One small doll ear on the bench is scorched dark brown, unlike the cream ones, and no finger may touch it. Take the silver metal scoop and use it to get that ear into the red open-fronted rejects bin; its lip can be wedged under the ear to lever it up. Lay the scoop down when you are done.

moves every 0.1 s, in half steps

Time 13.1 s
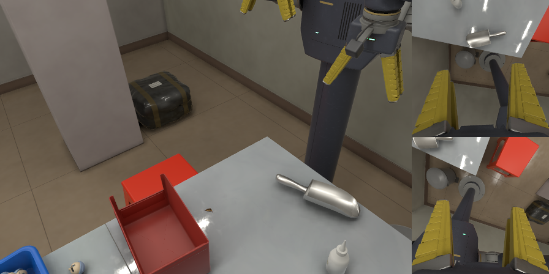C540 R537587487500600500422500562110e469553533 L578603405500600500422500562110e659555377

hold
R497502496500502500500 L500502500500498500500
R494506490500506500492 L498506499499494502500
R486514476499514497500 L496514498497486501500
R478522461497522496487 L496524500495478502500
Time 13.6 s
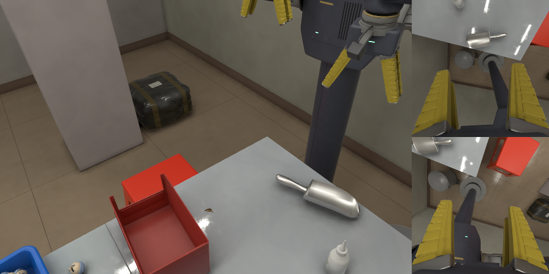C540 R535589484501600499426501567101e468555533 L578605405499600499418500557110e659556377

R469528444496530495500 L494532499492470502500
R465534435496534495490 L492536498492464502500
R460536431496538495500 L490538497491462504500
R460538428496538495490 L489542499491462504500
R460538428496540495500e494544481 L491540500491460504500
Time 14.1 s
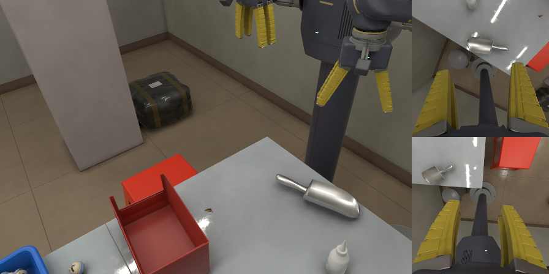C540 R526598467505600496451506587080e467563530 L575614405498600491404501528110e656561375

R460538428494540494490e496546477 L492540498492460502500
R458538427494540494500e498544478 L490540497491462504500
R460536428493538496490e501540478 L492540498491462504500
R460538428495540497500 L492540498491460504500
R460538428495540497492 L491540500492460502500
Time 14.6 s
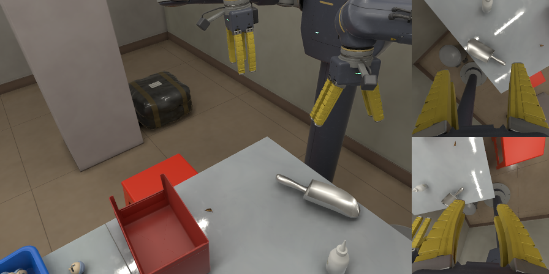C540 R515608449507599490484511598062e466574525 L573625404500598482400499492110e650566374

R460538428494540494500 L491540500491462504500
R461536426493538496497 L492540498491462504500
R458536427492540498500 L492540498491462504500
R461538426494540499500e513538468 L492540498491460504500
R460538428491540500500e514540466 L492540498491460504500
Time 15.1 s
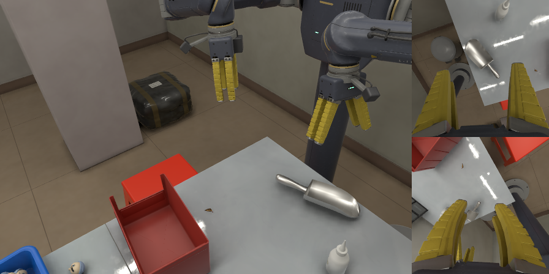C540 R505616432506599484516515598057e469583517 L571634404504597476408494462110e643572373

R461536426491538500500e516538466 L492540498491462504500
R458536427490540501500 L491540500492462502500
R458538427492540502500 L491540500492462502500
R460538428492540502500 L492540498491460504500
R460536428492538502500 L492540498491462504500
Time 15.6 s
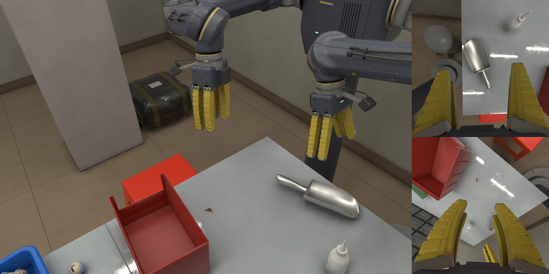C540 R493627412499597477551521584057e473591508 L569645403511595470429487431110e634579373

R461534426490538501500 L492542498492464502500
R458536427490540501500e534532455 L492546498492468502500
R460538428491540500500 L497552496494474503500
R460538428492540502500e540516451 L499560497495482502500
R462538432492536502500e542506452 L500566496497490501500
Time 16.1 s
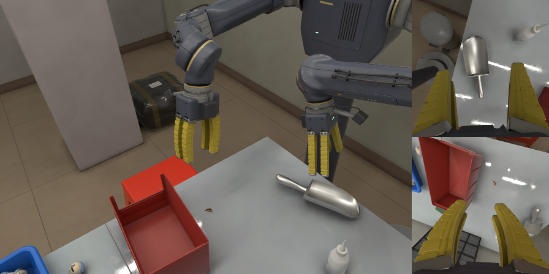C540 R483637394490596473576525560057e482597496 L568659403517593468447482417110e628588374

R466540438492530502500e540508456 L500568496
R473550449493524501500e537512461 L503564495
R479558459495516502500e533518468 L503554495499500502500
R485558469 L502540496
R489554478 L501524498
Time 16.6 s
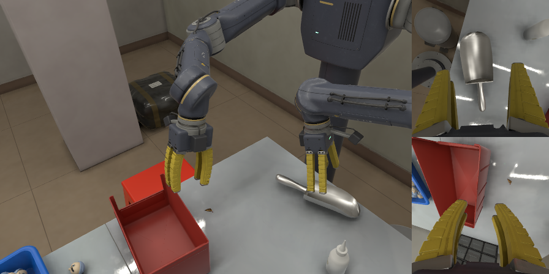C540 R476650383485595472584527547057e492600486 L568673401517593468448481416110e628598374

R494542485 L500512500
R496528491
R499514493
L500500500
hold
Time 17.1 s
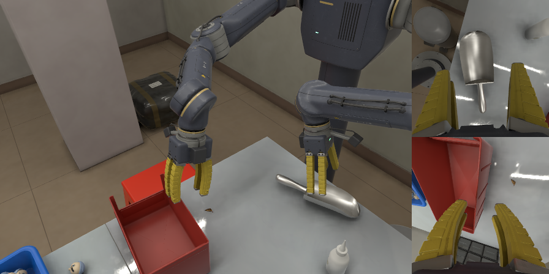C540 R476656381485595471584528547057e495604484 L568674401517593468448481417110e628599374

R499500502
hold
hold
R499504497 L500504500
R497510496500500500497 L500510500
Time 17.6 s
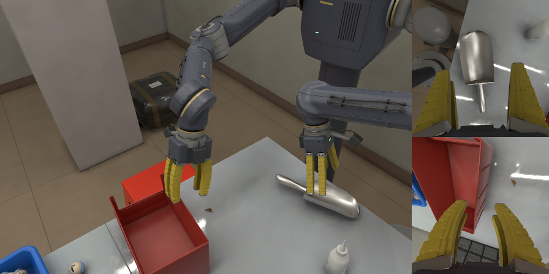C540 R475656381485595471584528547057e494604484 L568674402517593468448481417110e628599374

R498522492 L498524499
R495532488500500500495 L498538499
R493544483 L499546497e494520503
R490552481 L499548497e491512504
R491552484 L496540498e492506502
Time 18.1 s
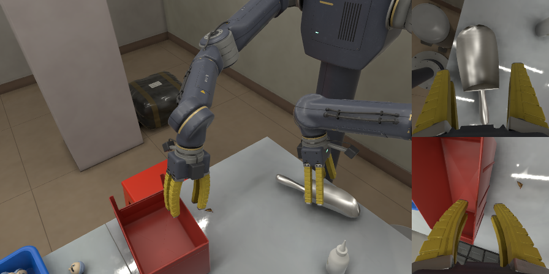C540 R474665378485595472584527547053e501607479 L568683401517593468448481417110e627603375

R492542486 L498528499
R495530488 L500514500
R498520492500500500497
R497510496
R498504499500500500497
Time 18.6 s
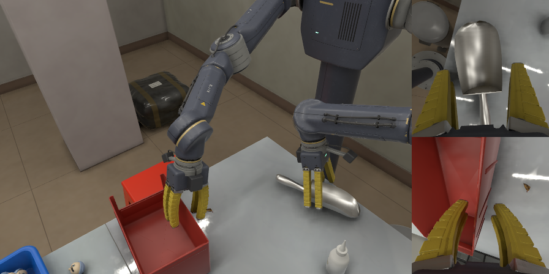C540 R472672376485595472584527547053e509609474 L568687401517593468448481417110e626604375

hold
L501500498500500500460
R500500500500500500460 L501500498500500500460
R500500500500500500460 L500500500500500500460
R500500500500500500460 L500500500500500500460
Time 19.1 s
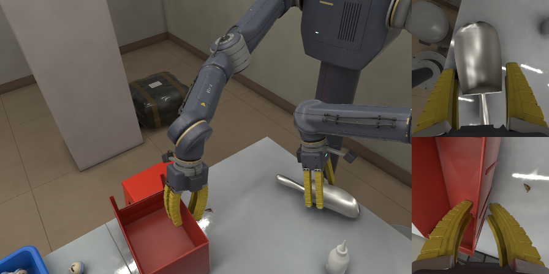C540 R472673376485595472584527547033e509609474 L568687401517593468448481417096e626604375

R500500500500500500468 L500500500500500500460
L500500500500500500460
L500500500500500500490
L500500500500500500490
L500500500500500500490
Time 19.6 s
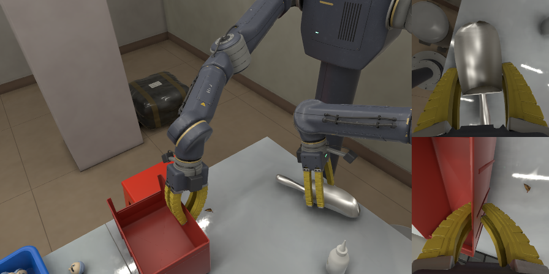C540 R472673376485595472584527547003e509609474 L568687401517593468448481417083e626604375

hold
hold
R500492500499500502500 L500490500
R497482501497500505500 L500478500
R492462507495500509500 L494466499500504500500
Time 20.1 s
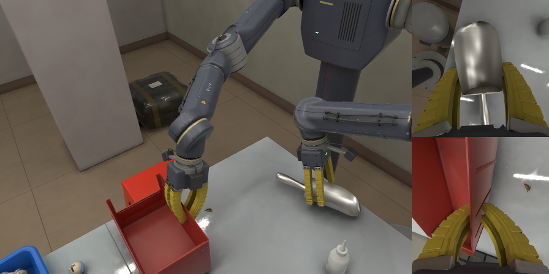C540 R472670376483594471583529547002e507609475 L568684401516593468448481417083e626603375

R486444513494500511500 L488462498500512500500
R482438524494494511500 L480470496501522498500
R483446536495484509500 L472484494501532498500
R480466553497474505500 L464496492503538499500
R479484568499466502500e420512584 L462500491502540501500
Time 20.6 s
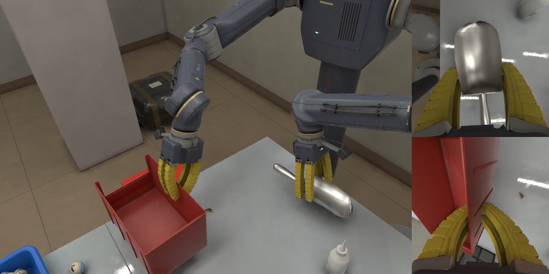C540 R468658385480591465574538556003e489606489 L561680399509594466429482432083e624597375

R478496577503462499500e427518588 L462500491502540501500
R478500579504460497500 L463500493500540500500
R478500577504458497500 L464500492501540498500
R478500579504458497500 L465500493501540498500
R478500579503458499500 L464498492502540501500
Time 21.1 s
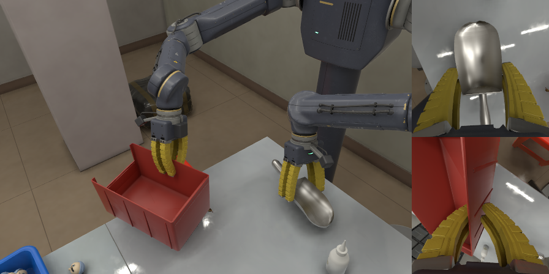C540 R463658405494593463550535579002e473609511 L551680397498594466409484461083e622595375

R478500579503458499500 L464498492502540501500
R479500580504458497500 L464498492502540501500
R479500580504458497500 L464500492502540501500
R478500579504458497500 L464500492500540500500
R478500579503460499500 L464498492501540498500
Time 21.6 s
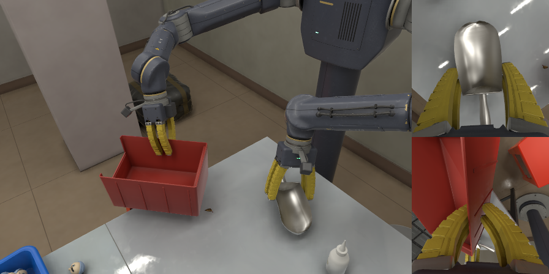C540 R458658425508593465518533593002e464608530 L542680395486594470401484496083e622594375

R478500579503460499500 L464498492501540498500
R478500579503460499500 L464500492500540500500
R478498579504458497500 L463500493500540500500
R478498579504458497500 L464500494501540498500
R478498579503460499500 L465498493501540498500
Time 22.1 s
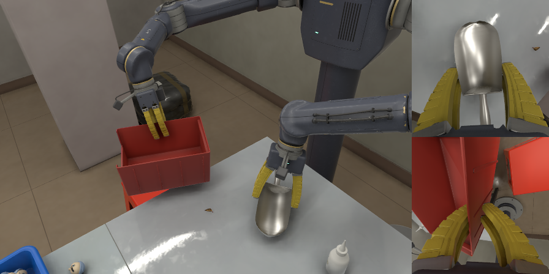C540 R452658446520594473483530594002e460604544 L532680393478595477406486531083e620592376

R478500579503460499500 L464500492500540500500
R480502578504460500500e492490544 L464498492500540500500
R479502575504460500500 L464500492500540500500
R481512567506466501500 L464498492500540500500
R484524555510472503500 L464500492500540500500
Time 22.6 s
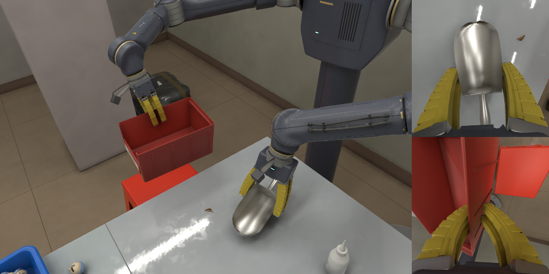C540 R448659463527595483455527585002e458601555 L524680392473595485420486559083e617592377

R492546536513478505500 L464498492501540498500
R496564520518486510500 L465500493501540498500
R501578507520494513500 L465498493500538500500
R505586498520498513500 L465500493498538499500
R506582494518498512500 L470500493498534499500
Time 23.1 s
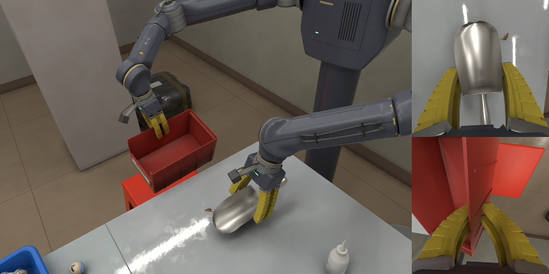C540 R447678468519598503444508583002e459604549 L514680390471596497448487585083e612592379

R504570493517500511500 L475500496500528500500
R503548495511500508500 L483498498500522500500
R504530497506500506500 L488498498500514500500
R500516500503500504500
L498500499500502500500
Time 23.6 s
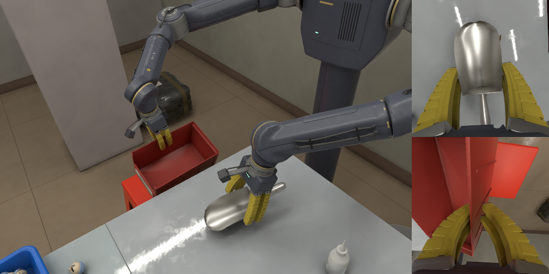C540 R448688468513599511444498583002e461608542 L510680389471596501460487591083e608593380

hold
hold
R501498498
L499504502
R502500496502500501500 L497510505502500501500
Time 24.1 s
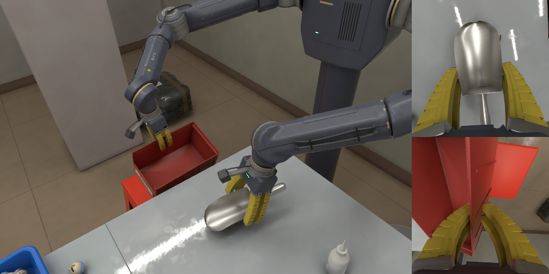C540 R448688467513599511444498583002e461608541 L510680389471596501461487591083e608593380

R504502493504502502500 L495520509504500502500
R508504489505502503500 L493526512505500503500
R511506488506504506500 L491526520507500504500
R512508486506504506500 L486522529505500503500
R510508485504504505500 L483514539
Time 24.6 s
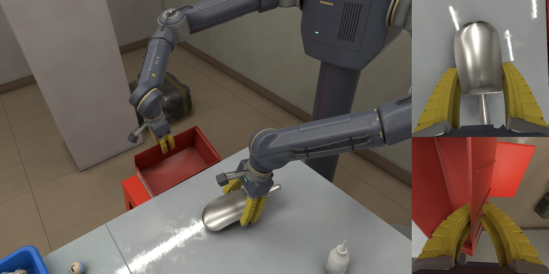C540 R450690464509598516447491584002e462608536 L508686394468595505461482590083e607599381

R507506488505502503500 L479506548502498501500
R507504492 L478502552
R507500492502502501500 L478502554
L478502552
L478500552501498498500
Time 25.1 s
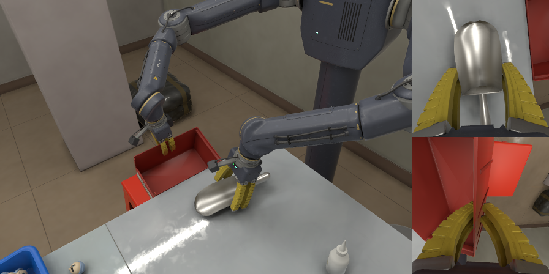C540 R450691464508598519448488584002e463608533 L502686408468595505460481590083e600600384

L478500554
L477500556
L477500556e466508520
L475500559500498500500
L473502563
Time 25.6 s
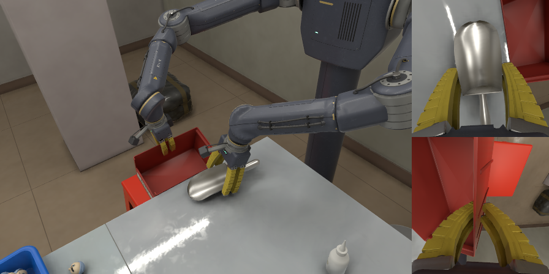C540 R450691464508598519448488584002e463608533 L496686422468595505458482589083e591600390

R508498490498500499500 L472500564500498500500
L472500564
L474500561501498498500
L477500551
L481500542
